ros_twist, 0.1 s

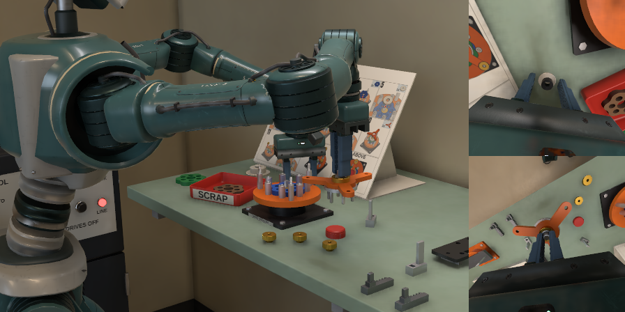R 443 -223 174, 1 0 -100, -1 100 0, 11. L 558 181 12, 1 0 -100, -97 23 -1, 46. Base. Camera -191 -1375 554, 34 90 -26, 93 -36 -4

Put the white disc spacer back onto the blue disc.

right_twist: {linear: {x: 0.000, y: 0.000, z: 0.000}, angular: {x: 0.00, y: 0.00, z: 0.00}}
right_gripper: {position: 0.000}
left_twist: {linear: {x: 0.000, y: 0.000, z: 0.000}, angular: {x: 0.00, y: 0.00, z: 0.00}}
left_gripper: {position: 0.026}
cmd_vel: {linear: {x: 0.000, y: 0.000}, angular: {z: 0.00}}
